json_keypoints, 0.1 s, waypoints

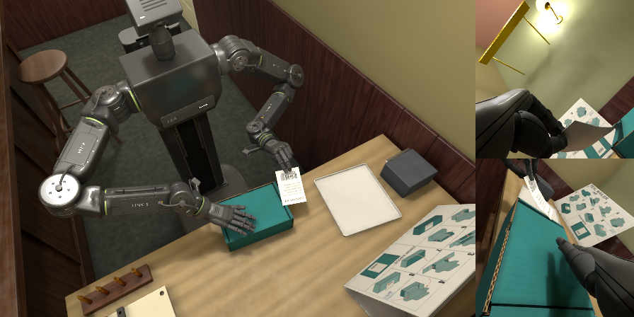R 472 -47 913, 8 10 -99, 62 77 13, 20, tips 47 87 62, 22 121 81, -1 120 94, -15 119 83, -34 103 71. L 434 192 972, 91 7 -42, -42 4 -91, 0, tips 13 -30 104, 19 -38 104, 6 -41 105, -8 -34 48, -18 -33 44. Base. Camera 887 -135 1818, -55 20 -81, 47 88 -10
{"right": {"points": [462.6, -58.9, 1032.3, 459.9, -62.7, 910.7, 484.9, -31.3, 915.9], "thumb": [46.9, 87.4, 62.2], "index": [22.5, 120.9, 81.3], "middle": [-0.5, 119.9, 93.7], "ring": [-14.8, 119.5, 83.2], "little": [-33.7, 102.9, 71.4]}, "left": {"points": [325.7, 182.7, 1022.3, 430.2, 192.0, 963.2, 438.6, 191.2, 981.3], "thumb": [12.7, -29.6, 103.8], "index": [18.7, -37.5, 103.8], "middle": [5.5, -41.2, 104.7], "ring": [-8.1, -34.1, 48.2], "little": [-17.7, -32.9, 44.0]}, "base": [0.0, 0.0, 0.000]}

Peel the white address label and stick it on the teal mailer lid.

{"right": {"points": [412.1, -33.3, 1042.8, 408.8, -37.0, 921.5, 431.1, -9.2, 925.4], "thumb": [46.1, 86.8, 63.1], "index": [22.5, 120.4, 80.8], "middle": [-1.2, 112.0, 99.8], "ring": [-14.8, 120.5, 83.0], "little": [-33.5, 102.1, 72.2]}, "left": {"points": [334.8, 186.8, 1041.9, 443.5, 192.8, 990.5, 450.5, 193.5, 1009.2], "thumb": [13.7, -36.4, 101.4], "index": [18.4, -36.5, 103.2], "middle": [5.1, -38.5, 103.4], "ring": [-8.1, -33.4, 48.9], "little": [-17.1, -32.9, 44.2]}, "base": [0.4, -0.8, 0.001]}
